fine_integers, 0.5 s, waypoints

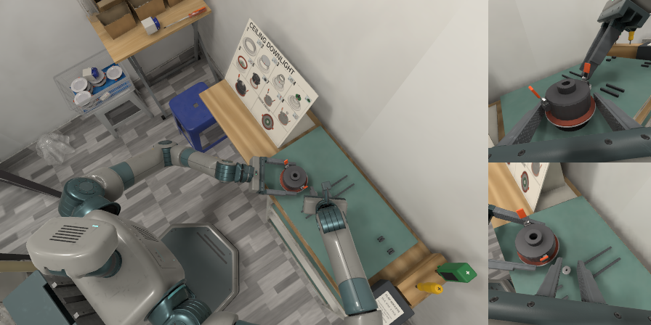R 640 -247 86, 43 35 -84, 63 -78 0, 33. L 621 -147 55, 64 -70 -33, -74 -67 0, 104. Base. Camera 312 -281 1141, 20 27 -94, 69 -72 -6
64028,-24741,8604,-26752,-9447,-7989,3254,62103,-14692,5458,20411,-9089,14591,10438,0,0,0

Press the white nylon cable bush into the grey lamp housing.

63759,-24383,4997,-26503,-9877,-7904,3254,62104,-14728,5482,20399,-9069,14616,10100,-6,9,2
